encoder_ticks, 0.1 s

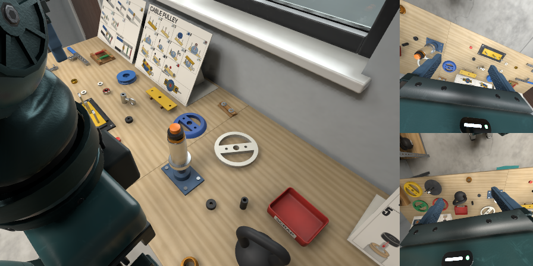R joints -22 123 36 115 -58 86 -140, 371 -302 420, 0 0 -100, 0 100 0, 110. L joints 117 27 -103 80 -67 94 -129, 507 133 423, 0 0 -100, 0 100 0, 110. Torso joints 482. Base. Camera 377 -416 654, 49 45 -75, 66 -76 -3
1799,3444,2460,3352,1385,3031,453,110,3375,2356,881,2960,1287,3118,584,110,482,0,0,2048

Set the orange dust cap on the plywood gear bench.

1798,3444,2460,3350,1385,3031,452,110,3375,2354,880,2958,1287,3119,583,110,482,18,-20,2053
